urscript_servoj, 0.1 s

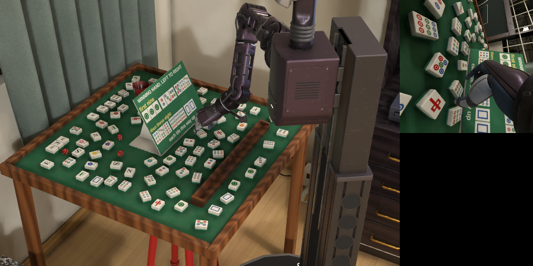R joints 38 83 -112 118 -40 -51 86, 279 -371 39, 21 -45 -87, 91 42 0, 32, tips 12 9 104, 12 70 105, 5 36 63, -8 34 55, -18 33 50. Torso joints 711. Base. Camera 476 1558 1367, -8 -82 -57, -100 10 0
servoj([0.6560, 1.4465, -1.9537, 2.0609, -0.6902, -0.8890, 1.5070])
rq_move(155)
set_thumb([0.012, 0.009, 0.104])
set_index([0.012, 0.070, 0.105])
set_middle([0.005, 0.036, 0.063])
set_ring([-0.008, 0.034, 0.055])
set_little([-0.018, 0.033, 0.050])
set_torso([0.711])
set_base([0.000, 0.000, 0.0000])

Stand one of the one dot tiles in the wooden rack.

servoj([0.6506, 1.4349, -1.9550, 2.0483, -0.6952, -0.8924, 1.5153])
set_ring([-0.008, 0.033, 0.055])
set_little([-0.017, 0.032, 0.050])
set_torso([0.724])
set_base([0.000, 0.000, 0.0002])
